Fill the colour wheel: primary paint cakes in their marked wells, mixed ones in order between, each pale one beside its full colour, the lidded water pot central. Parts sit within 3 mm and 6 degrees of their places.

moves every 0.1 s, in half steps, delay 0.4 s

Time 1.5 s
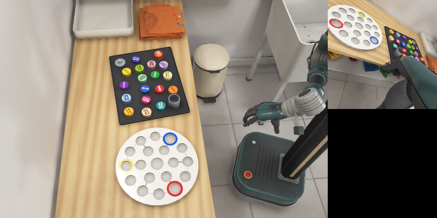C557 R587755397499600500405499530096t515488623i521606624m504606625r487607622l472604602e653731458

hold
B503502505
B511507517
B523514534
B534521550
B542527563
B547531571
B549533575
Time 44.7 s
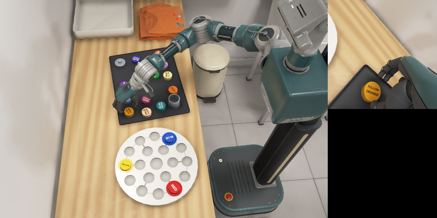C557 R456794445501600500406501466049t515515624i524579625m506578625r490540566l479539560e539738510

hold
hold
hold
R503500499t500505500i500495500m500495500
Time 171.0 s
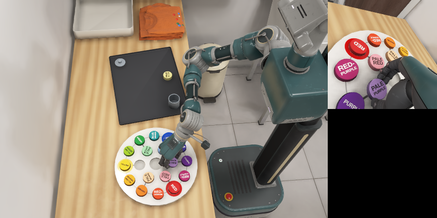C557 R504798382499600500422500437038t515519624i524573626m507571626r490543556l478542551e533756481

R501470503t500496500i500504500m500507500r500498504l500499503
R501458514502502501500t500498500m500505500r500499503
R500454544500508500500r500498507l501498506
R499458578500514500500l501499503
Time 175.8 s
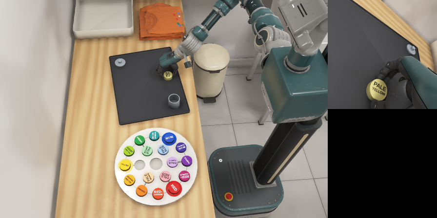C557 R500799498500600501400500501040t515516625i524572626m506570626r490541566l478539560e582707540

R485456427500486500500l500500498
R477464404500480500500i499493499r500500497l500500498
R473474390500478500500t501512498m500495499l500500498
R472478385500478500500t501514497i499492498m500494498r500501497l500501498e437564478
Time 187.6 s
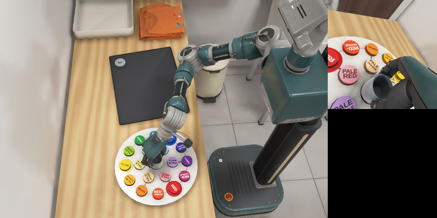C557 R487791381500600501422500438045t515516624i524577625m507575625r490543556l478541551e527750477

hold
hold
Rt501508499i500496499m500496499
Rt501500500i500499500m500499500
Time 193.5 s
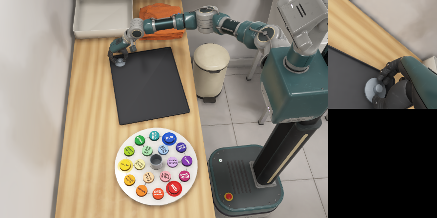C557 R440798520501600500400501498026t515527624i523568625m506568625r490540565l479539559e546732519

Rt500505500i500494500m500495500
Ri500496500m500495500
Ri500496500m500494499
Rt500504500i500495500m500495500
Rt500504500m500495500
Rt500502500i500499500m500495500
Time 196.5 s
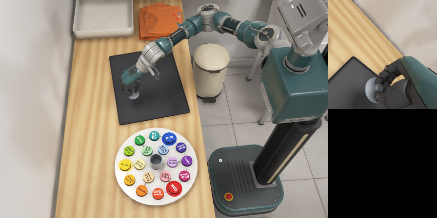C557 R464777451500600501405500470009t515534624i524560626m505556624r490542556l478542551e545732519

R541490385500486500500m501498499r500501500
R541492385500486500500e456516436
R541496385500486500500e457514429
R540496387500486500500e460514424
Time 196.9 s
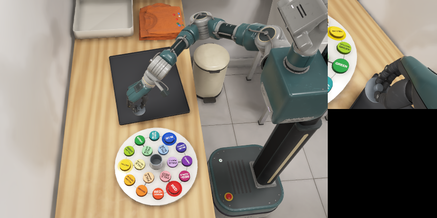C557 R471775429500600500408500461009t515534624i524560626m505556624r490542556l478542551e537736509

R540500387500486500500e463516419
R540504387500486500500
R537508395500488500500
R533512411500490500500
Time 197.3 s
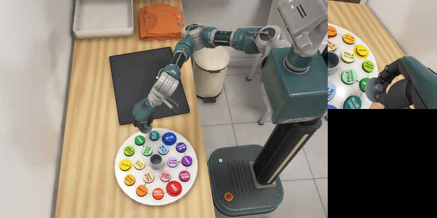C557 R479774406500600501412500452009t515534624i524560626m506556624r490543556l478542551e529739495

R523516435500492500500
R516520461
R508516482
hold
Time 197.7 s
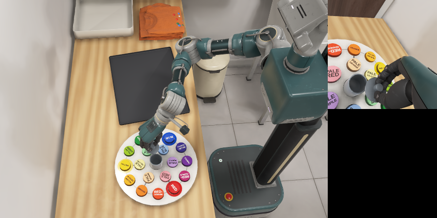C557 R486776385500600501417501445009t515534624i524560626m506556624r490543556l478542551e523742479

hold
hold
hold
hold
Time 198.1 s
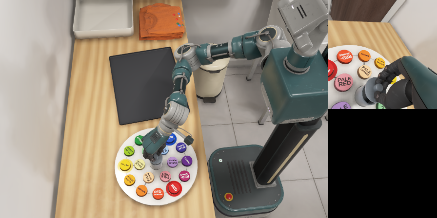C557 R488779380500600501418501443009t515534624i524560626m506556624r490543556l478542551e523745475

Rt502511497i498491497m500498500
R502500501
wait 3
R502512501
R502524504
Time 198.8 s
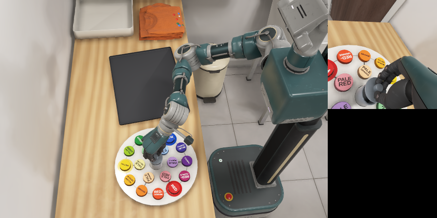C557 R488779380500600501418501443009t515534624i524560626m506556625r490543556l478542551e523745475

R502528504
R502518501
R501512498
R501508498
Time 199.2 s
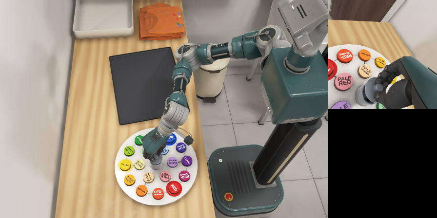C557 R488781381500600501418501443009t515534624i524560626m506556625r490543556l478542551e524746476

R501508498
R503506499
R503504499
hold
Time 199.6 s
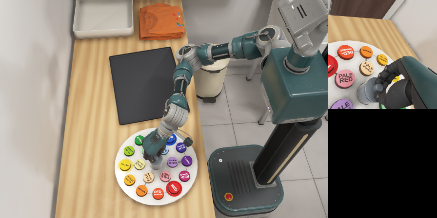C557 R488785381500600501418501443009t515534624i524560626m506556625r490543556l478542551e525747476

hold
Rt502506499i499495499m500499500
Rt500501500i500500501m500500501
Rt500499500i500501500m500501500
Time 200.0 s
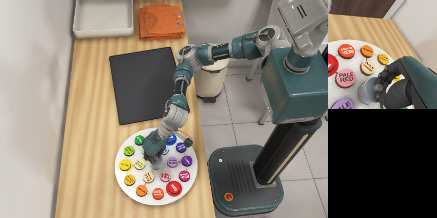C557 R488785381500600501418501443009t515534624i524560626m506556625r490543556l478542551e525747476

Rt500499499i500502499m500502499
R501492498t500498499i500502499m500503499
R501478498t500497500i500503500m500504500
R502458501t500492500i499508500m500511501r500498503l501498502e488478505
R506448506t500488501i499512500m500515501r500497504l501498503e486472508
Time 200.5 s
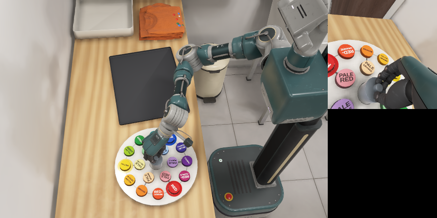C557 R488785381500600501418501443012t515532625i524561626m506557625r490543556l478542551e525747476

R510438519t500484500i500515500m500517500r500498506l500498506
R512432532t500483500i500516500m500517500r500500504
R513430542t500482500i500516500m500517500r500500503
R515432546t500482500i500517500m500517500r500500502l501500502
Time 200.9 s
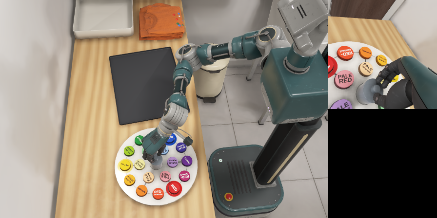C557 R488780381500600501418500443024t515527624i524567626m506565625r490542558l479541552e523744477

R518436549t500482499i500517499m500517499r500500502
R518438552t500485498i500515498m500516499r500500502l501500502
R518444557m500510500r500500502l500500501
R520450558
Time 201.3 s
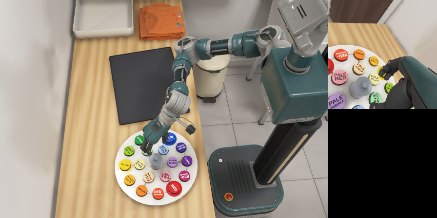C557 R490767388500600501418500443067t515505625i524588626m507588626r490540563l478539557e523738483

R518458552
R516470544e516478541
R511482529e512482532
R506490517
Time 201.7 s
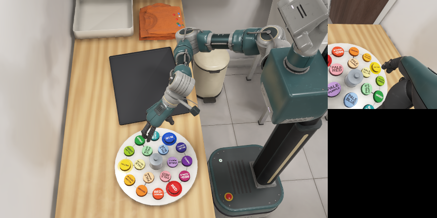C557 R493755399500600500418500443096t515488623i524606624m507606625r490540566l479539559e524733493

R503496506
hold
hold
hold
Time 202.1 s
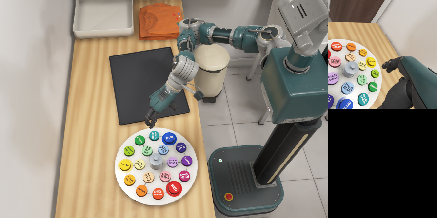C557 R495750408500600500418500443096t515488623i524606624m507606625r490540566l479539559e527729500

hold
hold
hold
hold
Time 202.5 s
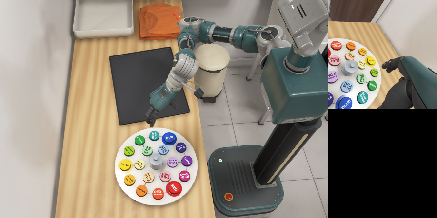C557 R495749408500600501418501443096t515488623i524606624m507606625r490540566l479539559e527729500

hold
hold
hold
hold
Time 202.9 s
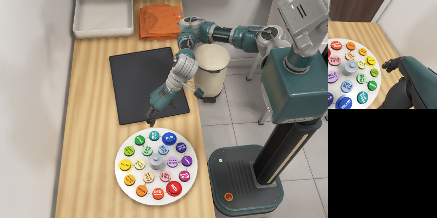C557 R495749408500600501418501443096t515488623i524606624m507606625r490540566l479539559e527729500

hold
hold
hold
hold
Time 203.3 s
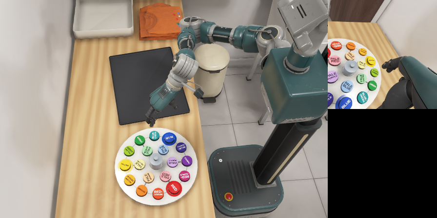C557 R495749408500600501418501443096t515488623i524606624m507606625r490540566l479539559e527729500

done
